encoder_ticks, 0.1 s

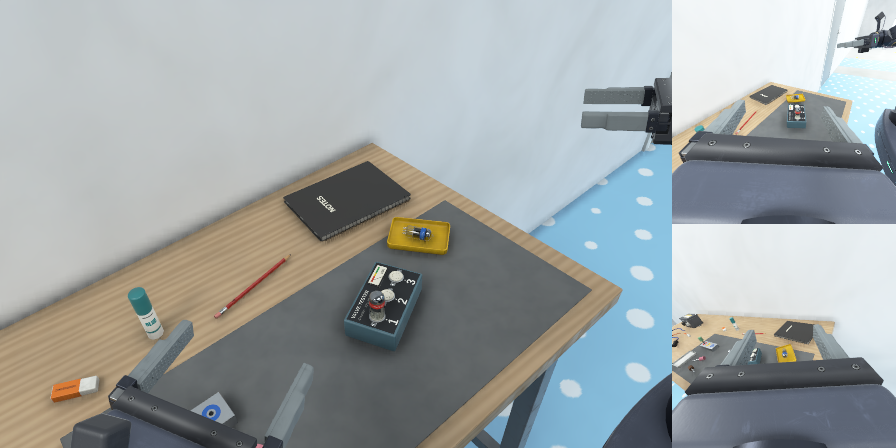R joints 59 -12 0 134 86 70 49, 369 -344 269, 94 32 -13, 30 -94 -14, 83. L joints 29 18 -2 105 65 82 43, 457 222 252, 36 -92 -13, -93 -34 -11, 110. Torso joints 454. Camera 202 344 631, 53 -54 -66, -75 -66 -7
2719,1911,2043,3574,3031,2842,2602,83,2375,2252,2026,3240,2784,2981,2536,110,454

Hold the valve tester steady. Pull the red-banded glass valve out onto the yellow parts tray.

2664,1866,2127,3615,3022,2723,2620,50,2322,2247,2034,3272,2755,2882,2558,110,454
